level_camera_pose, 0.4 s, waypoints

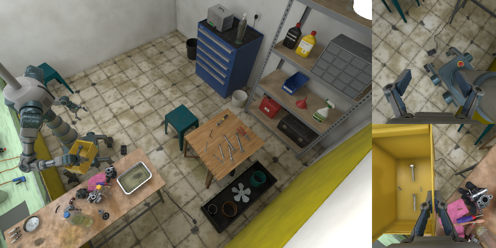R -780 1495 628, 9 92 39, 98 -1 -19, 2. L -968 1589 1113, 47 87 -13, -30 1 -96, 96. Base. Camera 2302, 0 84 54, 100 0 0
R305874407509592539598499481002 L258897528547587487470501404096 B500500500

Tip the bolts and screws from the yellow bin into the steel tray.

R322857404514595528599489487000
